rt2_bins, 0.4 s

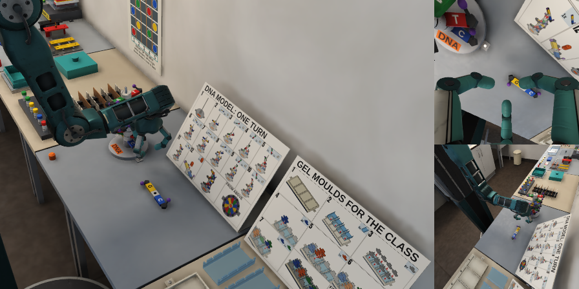R 409 69 112, 0 0 -100, 15 -99 0, 46, tips 0 -31 137, 27 16 136, -27 16 137. Base. Camera -91 -939 1016, 49 63 -61, 83 -56 8

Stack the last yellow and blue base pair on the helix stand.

0 111 105 80 128 128 166 175 128 128 128 128 128 128 128 128 128 128 128 128
